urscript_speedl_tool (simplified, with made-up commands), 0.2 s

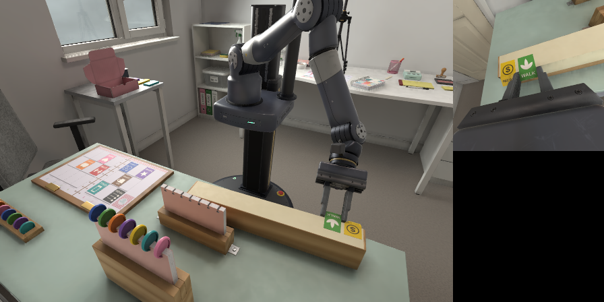R 254 440 411, -33 57 -75, -91 0 41, 35. Base. Camera 1293, -1 53 85, 100 1 0

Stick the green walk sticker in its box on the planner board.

speedl(in_tool([0.000, 0.000, 0.000, 0.00, 0.00, 0.00]), a=5)
rq_move(189)
set_base([0.000, 0.000, 0.00])
